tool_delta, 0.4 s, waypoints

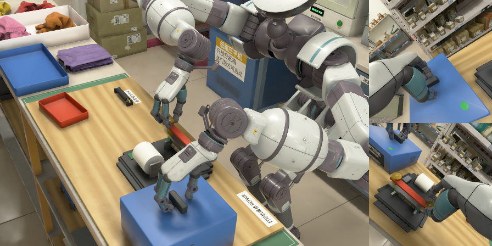R -20 832 1209, -1 100 1, -72 0 -69, 13, tips 28 40 152, 36 76 155, 4 69 153. L 11 815 834, -1 100 -1, 85 1 52, 44, tips 21 -26 153, 29 -90 154, 6 -90 154. Base. Camera 1815, 2 57 82, 100 -3 0

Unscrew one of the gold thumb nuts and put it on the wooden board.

R503502500501501485487t498540481i493468485m503491495 L499500501500500500501t500500500i500499500m500499500 B500500500
